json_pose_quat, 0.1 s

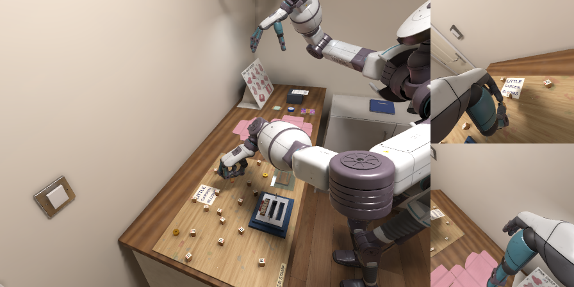R 620 -310 1376, 0 0 -100, 100 0 0, 119, tips 21 -14 152, 30 130 154, 6 130 155. L 758 177 957, 5 3 -100, -87 -48 -6, 3, tips 24 -40 133, 27 -73 136, 9 -54 80. Base. Camera 642 915 1644, 19 -81 -56, -98 -18 -8
{"right": {"position": [0.620, -0.310, 1.376], "rotation": [0.001, 0.707, 0.707, 0.002], "gripper": 0.119, "thumb": [0.021, -0.014, 0.152], "index": [0.030, 0.130, 0.154], "middle": [0.006, 0.130, 0.155]}, "left": {"position": [0.758, 0.177, 0.957], "rotation": [0.026, -0.860, 0.509, -0.015], "gripper": 0.003, "thumb": [0.024, -0.040, 0.133], "index": [0.027, -0.073, 0.136], "middle": [0.009, -0.054, 0.080]}, "base": [0.000, 0.000, 0.000]}

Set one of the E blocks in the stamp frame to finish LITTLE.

{"right": {"position": [0.620, -0.311, 1.375], "rotation": [0.001, 0.707, 0.707, 0.001]}, "left": {"position": [0.698, 0.198, 0.955], "rotation": [0.027, -0.784, 0.620, -0.020], "gripper": 0.000, "thumb": [0.025, -0.048, 0.130], "index": [0.028, -0.066, 0.132], "middle": [0.009, -0.055, 0.079]}}
